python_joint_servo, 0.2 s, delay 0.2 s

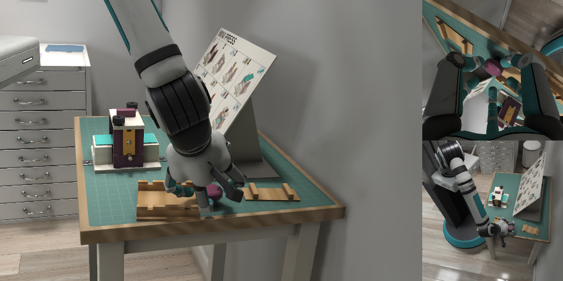R joints 30 48 96 48 59 132, 590 -127 55, 19 62 -76, -96 29 0, 56, tips 0 -36 147, 34 -11 146, 21 29 147, -21 29 147, -34 -11 147. Torso joints 654. Base. Camera 593 -854 411, -1 94 -35, 100 3 7
arm.servo_j([0.531, 0.833, 1.674, 0.831, 1.022, 2.309])
arm.gripper.move(0.056)
arm.move_thumb(0.000, -0.036, 0.147)
arm.move_index(0.034, -0.011, 0.146)
arm.move_middle(0.021, 0.029, 0.147)
arm.move_ring(-0.021, 0.029, 0.147)
arm.move_little(-0.034, -0.011, 0.147)
torso.move(0.654)
base.move(0.000, 0.000, 0.000)

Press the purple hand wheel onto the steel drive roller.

arm.servo_j([0.498, 0.866, 1.679, 0.868, 0.982, 2.289])
